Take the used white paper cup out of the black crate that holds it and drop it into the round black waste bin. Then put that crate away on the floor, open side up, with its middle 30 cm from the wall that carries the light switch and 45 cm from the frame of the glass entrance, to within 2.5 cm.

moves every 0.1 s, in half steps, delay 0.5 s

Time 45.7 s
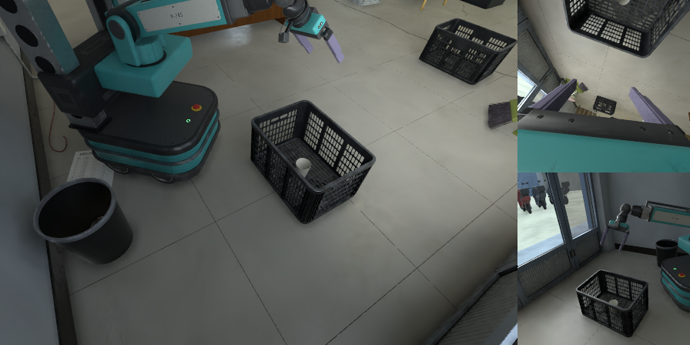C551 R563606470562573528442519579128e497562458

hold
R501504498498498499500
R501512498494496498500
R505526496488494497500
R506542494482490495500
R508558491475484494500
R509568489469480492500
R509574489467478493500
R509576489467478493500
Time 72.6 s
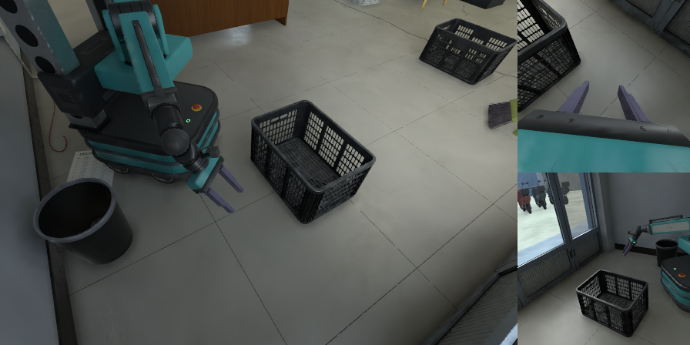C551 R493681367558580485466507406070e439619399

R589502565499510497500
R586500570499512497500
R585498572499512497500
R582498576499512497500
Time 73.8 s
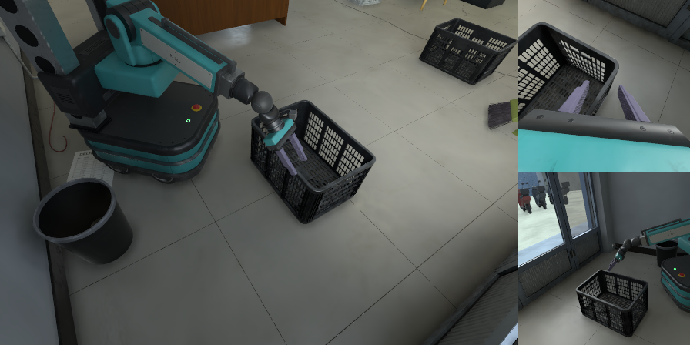C551 R549682409554578468444505417070e488622441

R566498587498516499500
R565500588497516498500
R564502590497516498500
R564506590498514499500
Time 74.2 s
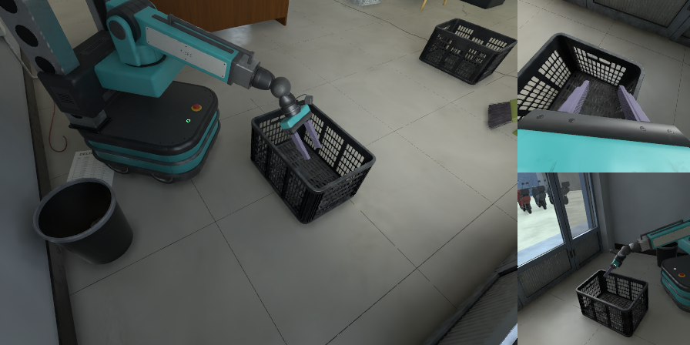C551 R564681427552576460435504424070e502622460

R564506590499514502500
R564508590499514502500
R561510588497514501500
R554512579497512501500
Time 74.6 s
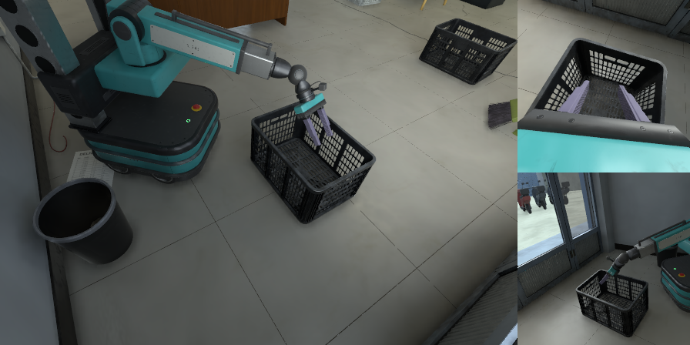C551 R578681445547574452427503432070e519623479

R546510567499510502500
R532508546500508500500
R521504530500504500500
R510502514500502500500
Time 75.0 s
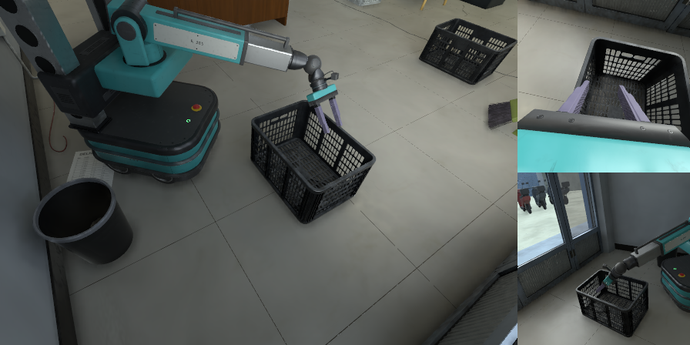C551 R591682464541574446420501440070e536625498

hold
hold
R502510497500500500497
R504524493500500500490
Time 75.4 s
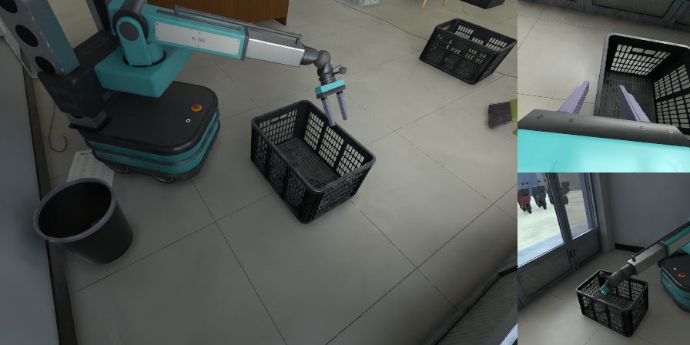C551 R600684477537573442416500446070e549628513

R509544486
R513558480500500500483
R514566478
R514564478500500500497
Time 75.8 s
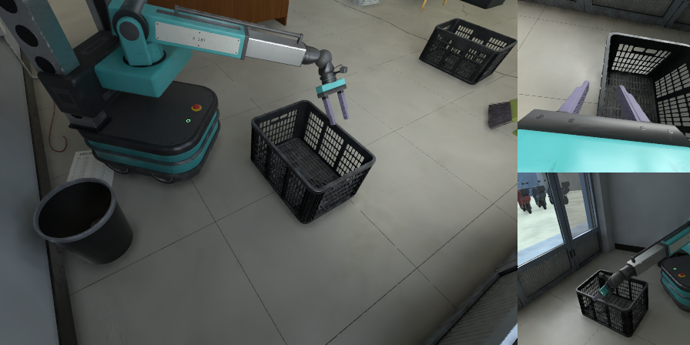C551 R601684478536573442415500447070e551628515

R511550483
R506532490
R502514497
R501504498
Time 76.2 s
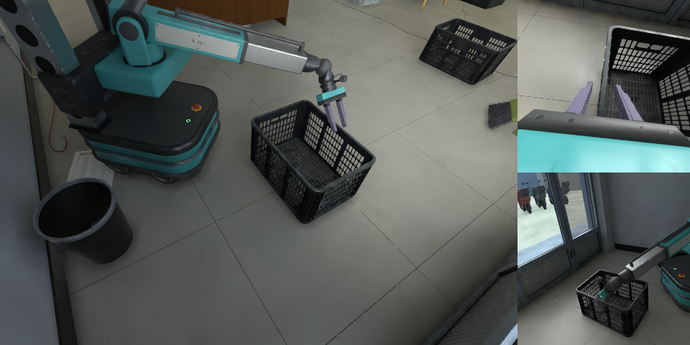C551 R603694474536573442415500447053e553635513

hold
R500500500500500500460
R500500500500500500460
R500500500500500500460
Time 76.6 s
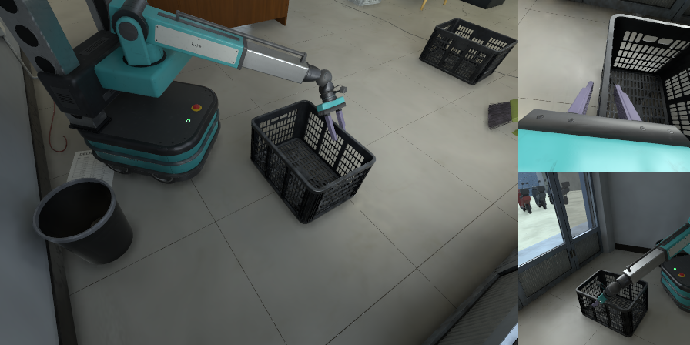C551 R604704471536573442415500447050e555645510

hold
R500500500500500500473
hold
hold
hold
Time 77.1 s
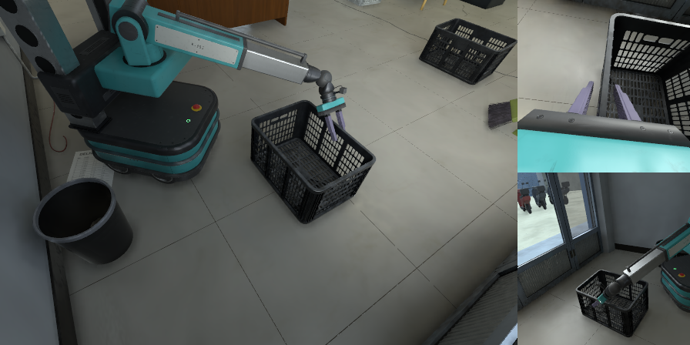C551 R605704471536573442415500447038e555645510

hold
hold
R500494500499500502500
R498486499498500503500
R498470499494500510500
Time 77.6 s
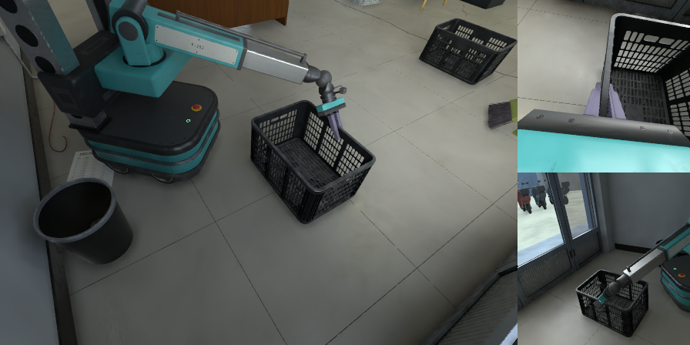C551 R605704471536573442415500447014e555645509

R496450500489500517500
R496438500487500520500
R496430500488500519500
R495436497
R498452499495500508500
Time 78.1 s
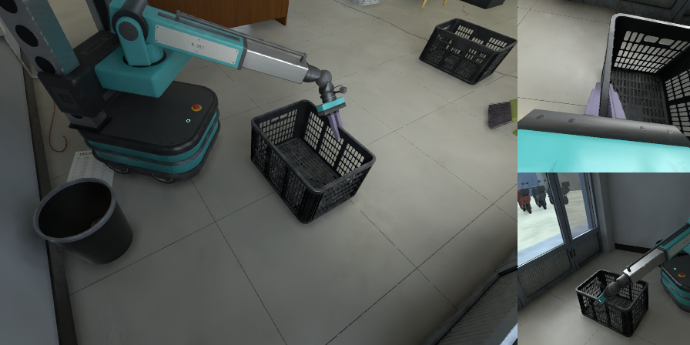C551 R604703471536573442415499447014e555645509

R498472499
hold
hold
R498494499495500508500
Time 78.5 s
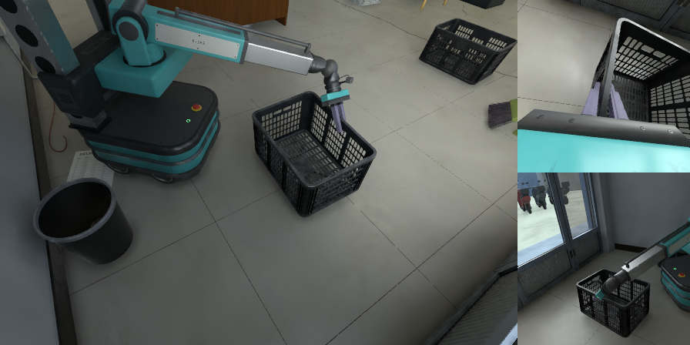C551 R604691471529573438416488447020e559636512

R498494499495500511500
hold
R499496502
R497494501497500508500
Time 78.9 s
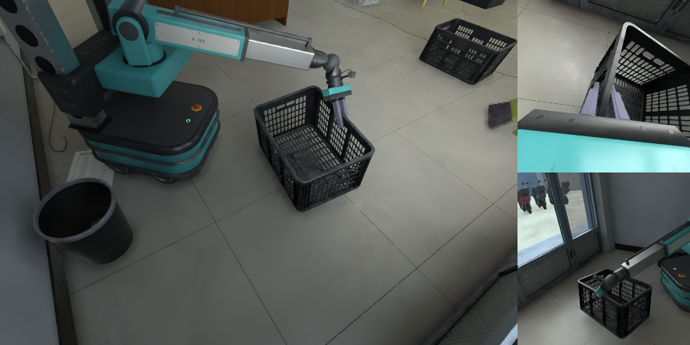C551 R604686471529572437416488447022e559630512

R491490492496500510500
R484484480
R471472463496498510500
R460462447496498510500
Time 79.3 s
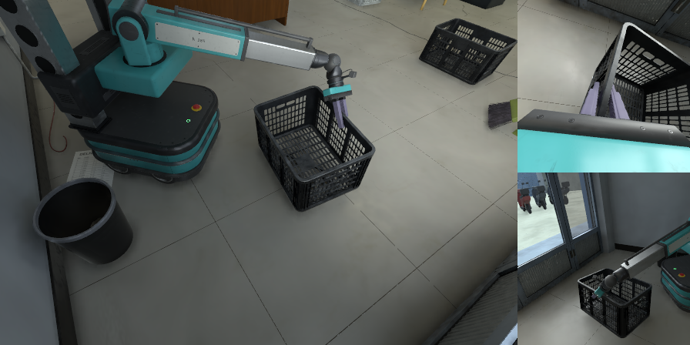C551 R604686471527572437416486447022e560630513

R446458428495498511500
R437464416493498512500
R432474410
R431484407494500510500
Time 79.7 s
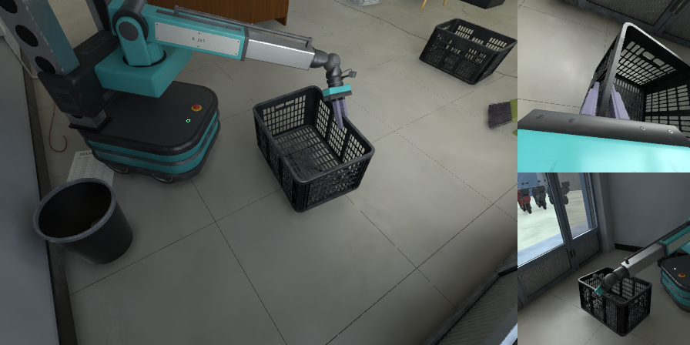C551 R602685468527572436416485447022e559629511

R431492407496500510500
R431496407495500511500
R429498406495500511500
R430500404495500511500
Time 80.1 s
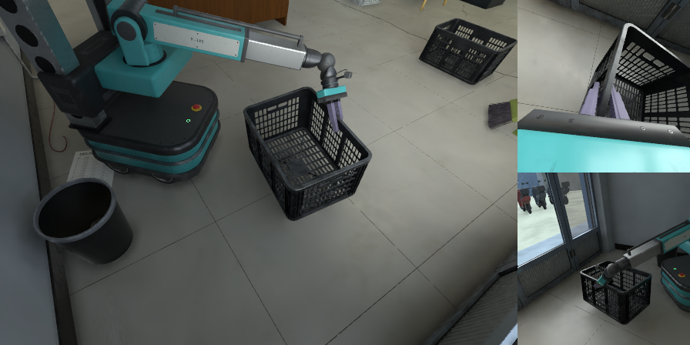C551 R591678453527572436418483445023e549623499

R431500407495498511500
R431500407
R431498407494500510500
R431498407495500511500
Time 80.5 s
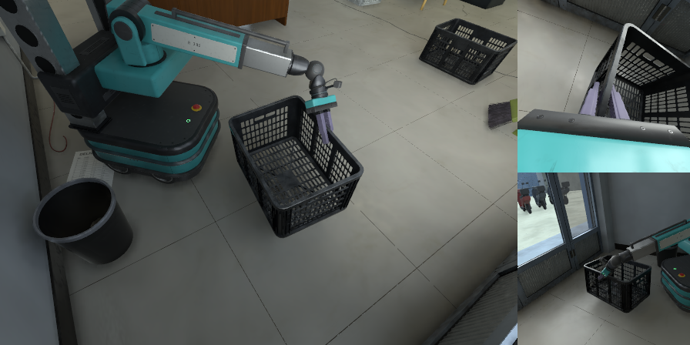C551 R577677433528572436419481444023e535622482

R431498407495500511500
R429500406494500513500
R429498406
R431498407495500511500
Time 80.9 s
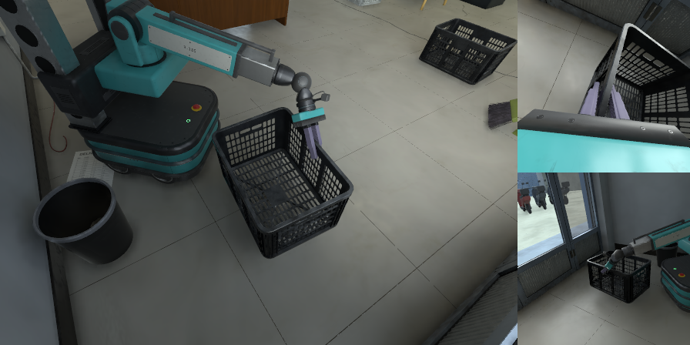C551 R563678413528572436421480442023e521622466

R431498407495498511500
R431500407
R429500406494500513500
R431498407494500513500
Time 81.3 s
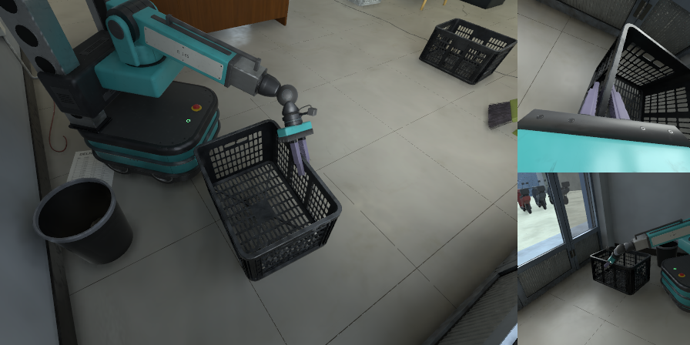C551 R549678394528571436422478441023e508623450

R431498407
R431498407493500512500
R431498407493498512500
R431498407494498513500
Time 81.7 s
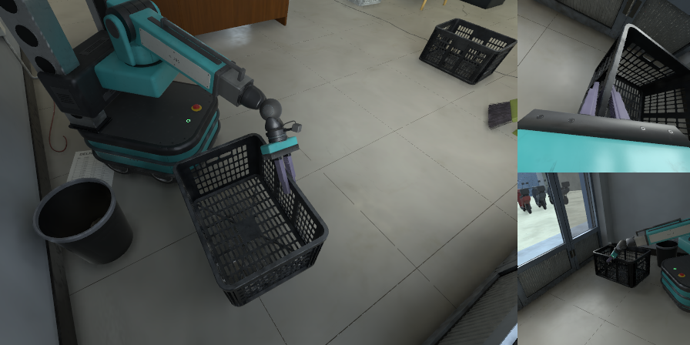C551 R534679374529572436424477440023e495623434

R429498406
R430498404494500513500
R429498406
R431498407493498512500
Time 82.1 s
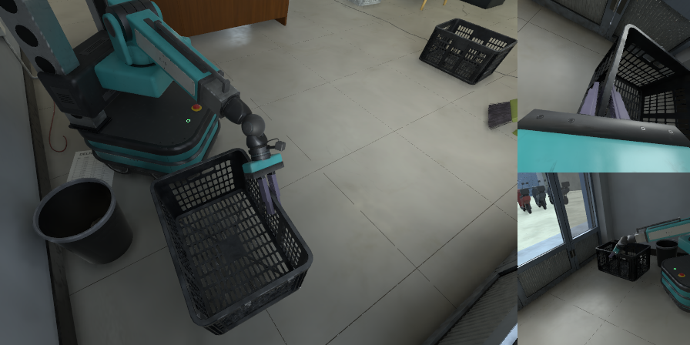C551 R520680354528571436425475439023e484624418

R431498407
R431500407494500513500
R432510412494500513500
R437522420494498513500
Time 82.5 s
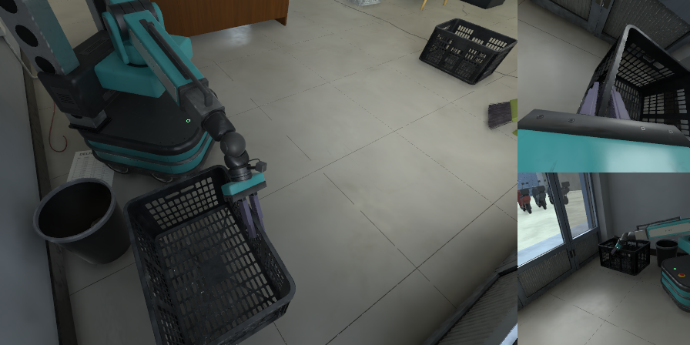C551 R506681335529571436427473437024e473625401

R448540436
R461552457
R474564477
R483564489
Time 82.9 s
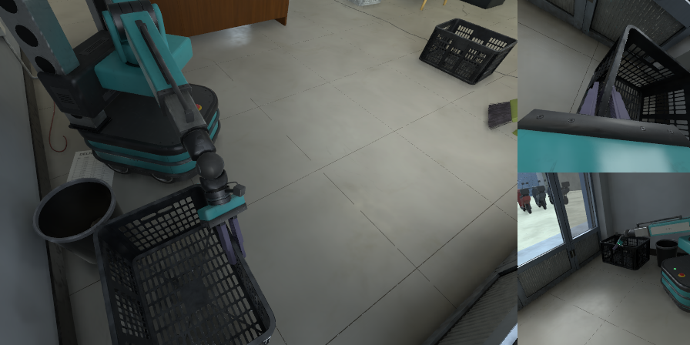C551 R492681315529571436428472436024e462626383

R489552495
R494532498
R496518502498500506500
R499512502504500500500
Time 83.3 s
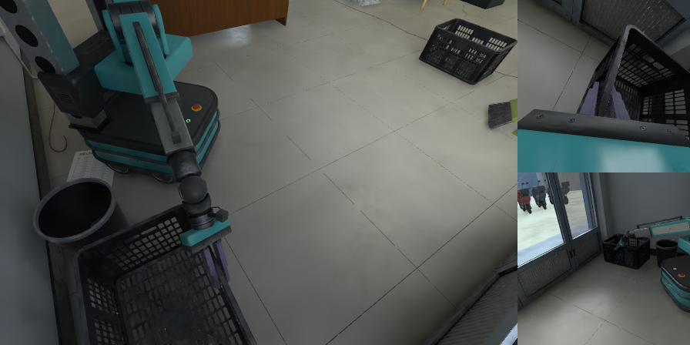C551 R483691303529571435429470436024e453633371

R500506500506498499500
R502502501
hold
hold
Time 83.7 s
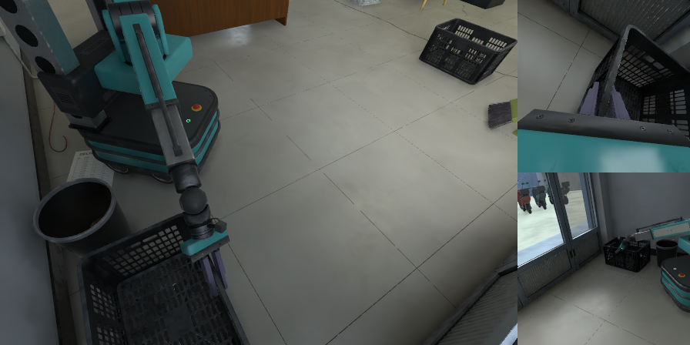C551 R481702302527571435429469437024e453643369

hold
R500502500502498494538
hold
hold
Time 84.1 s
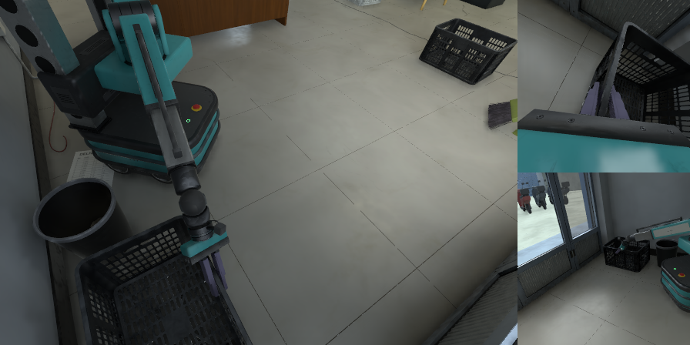C551 R481703302528572436428471436022e452645368

hold
hold
hold
hold
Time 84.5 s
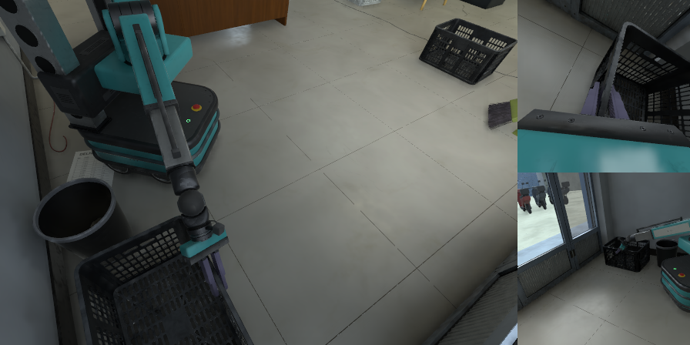C551 R482703302530571437427474436021e451645368

hold
R499496502
R497486505
R493468512
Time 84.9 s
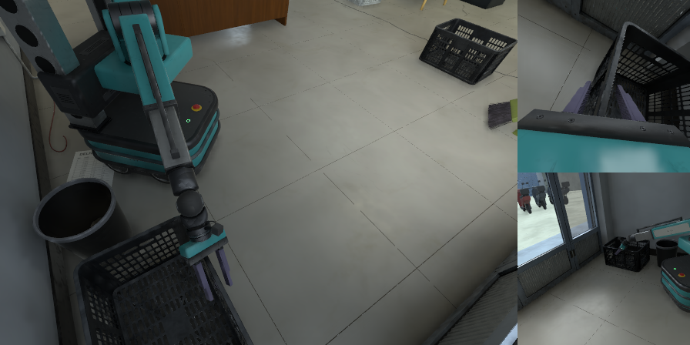C551 R482703302531571437428474436060e451645368

R488446519
R484424525
R481408530
R480404532
R482414529
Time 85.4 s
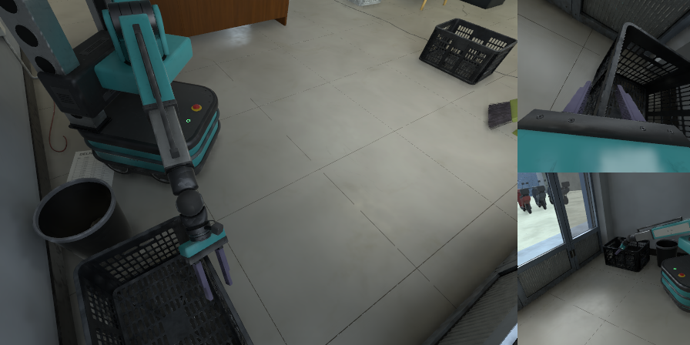C551 R481702302531571437428474435060e450644368

R486436522
R491458514
R496476507
hold
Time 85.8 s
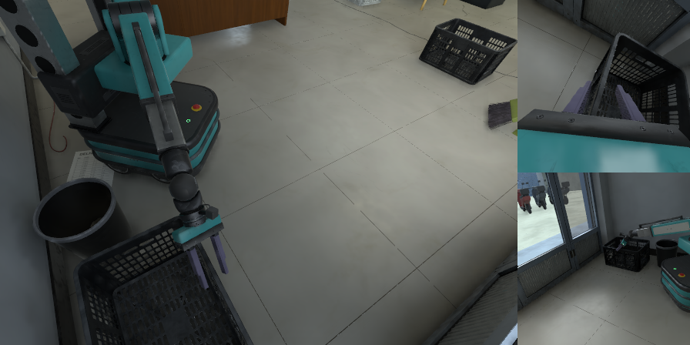C551 R478688307531571437428474435060e447631374

hold
hold
hold
hold
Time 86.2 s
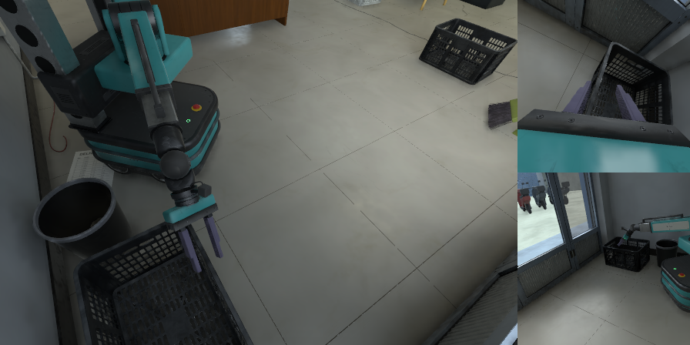C551 R475673312531571437428474435060e444619379

hold
hold
hold
hold
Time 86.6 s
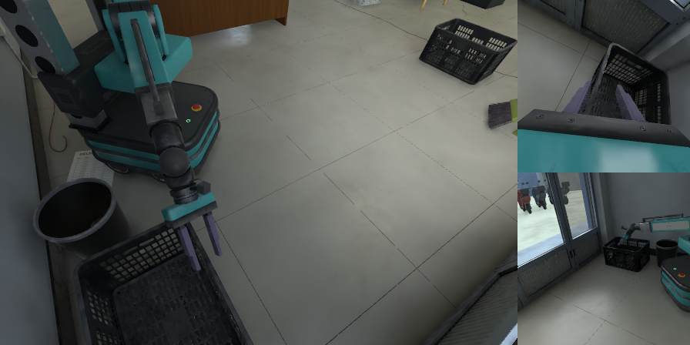C551 R475672313531571437428474435060e444618379

hold
hold
hold
hold
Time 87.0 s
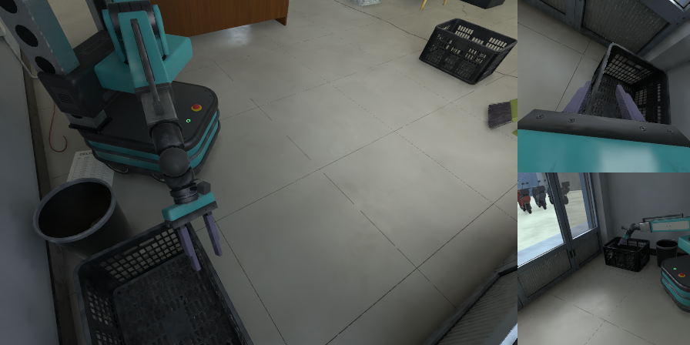C551 R475672313531571437428474435060e444618379

hold
hold
hold
hold
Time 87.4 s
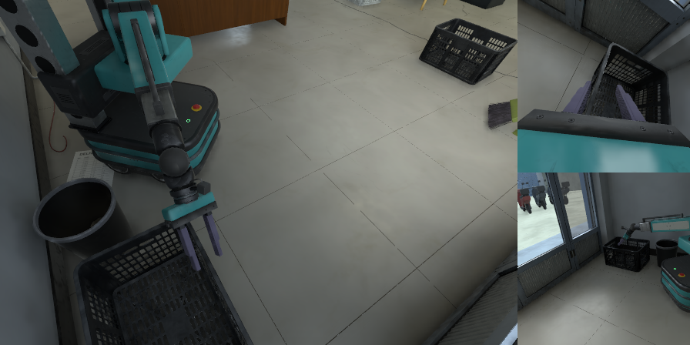C551 R475672313531571437428474435060e444618379

done
